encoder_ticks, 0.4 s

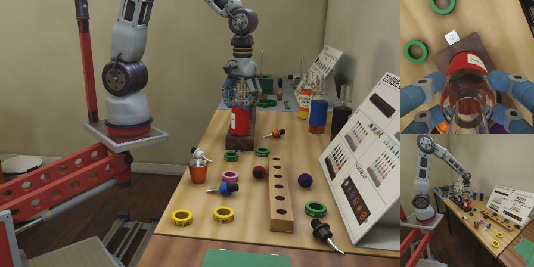R joints 57 11 121 0 48 -164, 541 -356 142, 0 0 -100, -29 96 0, 39, tips 19 -27 145, 18 28 146, -18 28 146, -18 -26 146. Torso joints 328. Base. Camera -188 -1155 400, 55 77 -31, 81 -58 -1
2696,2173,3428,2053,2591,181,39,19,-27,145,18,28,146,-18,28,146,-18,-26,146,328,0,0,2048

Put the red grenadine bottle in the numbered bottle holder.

2696,2173,3428,2053,2591,181,39,19,-29,146,18,28,147,-18,28,147,-18,-27,147,328,0,0,2048
